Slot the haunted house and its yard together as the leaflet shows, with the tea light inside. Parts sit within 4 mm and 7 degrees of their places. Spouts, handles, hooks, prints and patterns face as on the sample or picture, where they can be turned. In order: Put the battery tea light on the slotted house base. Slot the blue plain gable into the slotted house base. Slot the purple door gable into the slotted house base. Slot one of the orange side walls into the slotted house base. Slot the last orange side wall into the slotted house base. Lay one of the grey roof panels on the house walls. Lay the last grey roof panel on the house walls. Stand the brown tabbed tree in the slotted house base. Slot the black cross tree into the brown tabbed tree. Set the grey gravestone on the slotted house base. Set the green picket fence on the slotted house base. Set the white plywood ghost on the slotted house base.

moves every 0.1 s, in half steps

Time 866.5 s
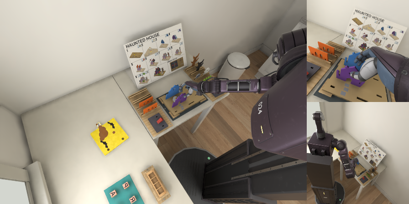C559 R549694383460591487451491587027t512519604i520559605m506558605r491534551l482534546e636628353

R454466481515502496500i500501500r500500504
R418482467525504494500i500499500l501499503
R389496457530504490500r500500503e405566433
R380502451531506484500l500500501e387558457
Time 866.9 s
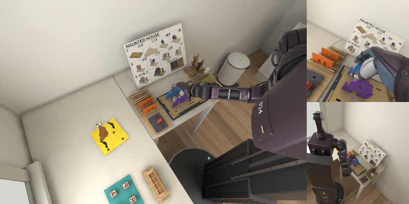C559 R533691377465594503452480585026t512520604i520558605m506559605r492534555l482533549e626635345

R378506453526504478500l500500501e374544493
R377510457519504470500e358532513
R384522462510500463500e351518520
R396532468502498460500e351504524
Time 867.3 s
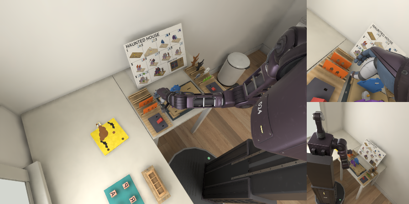C559 R511694370485598514449480584026t512520604i520558605m506559605r492534555l482533550e600642345

R422542478497498465500e376494518
R449548488496498473500
R479542495496498485500
R494530499497498493500
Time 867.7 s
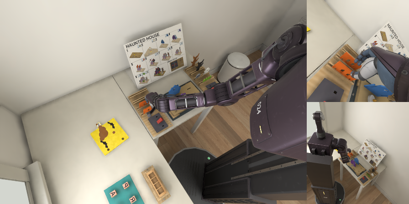C559 R502702368500599512446490584026t512520604i520558605m506559605r492534555l482533550e581641346

R502514500
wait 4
R500500498
hold
hold
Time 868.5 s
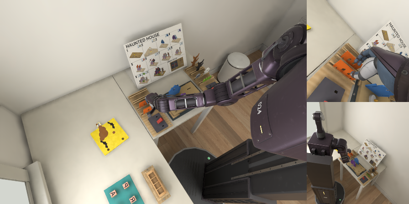C559 R503704368501599511446491584026t512520604i520558605m506559605r492534555l482533550e580641346

R500510498t500505500i500495500m500496500
R500520500502500500500
R500530500t500505500i500495500m500496500
R500532502t500504500i500495500m500496500
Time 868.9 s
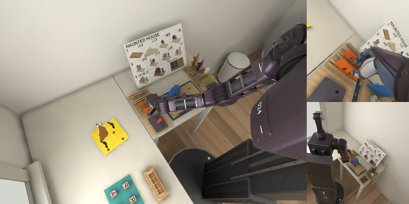C559 R503707369501599512446490583017t513525604i520554605m506555605r492534555l482533550e579640346

R500528500t500504500i500495500m500496500
R500520500t500504500i500495500m500496500
Rt500504500i500495500m500496500
Rt500504500i500495500m500496500
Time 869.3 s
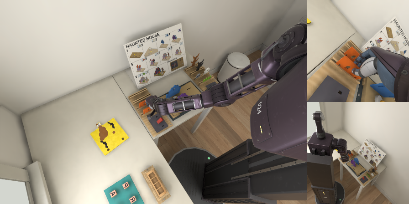C559 R503711369501599512446490584007t513529604i520548606m506550605r492534555l482533550e576640345

Rt500504500i500494500m500495500
Rt500505500i500496500m500495500
Rt500499500i499499499m500495500
Rt501508497i498493497m499497498
